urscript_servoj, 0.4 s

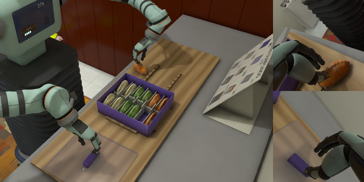R joints 68 70 -73 113 64 -70 90, 523 -234 103, 0 0 -100, 100 3 0, 36, tips 13 15 104, 18 64 105, 4 63 105. L joints 36 66 -32 100 138 -100 -48, 404 272 83, 0 0 -100, 34 94 0, 14, tips 13 -26 104, 18 -53 106, 3 -53 105. Torso joints 245. Base. Camera 928 -603 842, -38 62 -68, 85 53 1
servoj([1.1928, 1.2282, -1.2726, 1.9798, 1.1224, -1.2181, 1.5752]) # right
rq_move(142) # right
set_thumb([0.013, 0.015, 0.104]) # right
set_index([0.018, 0.064, 0.105]) # right
set_middle([0.004, 0.063, 0.105]) # right
servoj([0.6345, 1.1471, -0.5543, 1.7538, 2.4011, -1.7501, -0.8422]) # left
rq_move(210) # left
set_thumb([0.013, -0.026, 0.104]) # left
set_index([0.018, -0.053, 0.106]) # left
set_middle([0.003, -0.053, 0.105]) # left
set_torso([0.245])
set_base([0.000, 0.000, 0.0000])

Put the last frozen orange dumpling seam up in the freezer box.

rq_move(141) # right
servoj([0.6141, 1.1242, -0.5580, 1.7342, 2.3669, -1.7383, -0.8699]) # left
rq_move(250) # left
set_thumb([0.013, -0.031, 0.105]) # left
set_index([0.018, -0.043, 0.106]) # left
set_middle([0.003, -0.045, 0.105]) # left
set_base([0.000, 0.000, -0.0004])
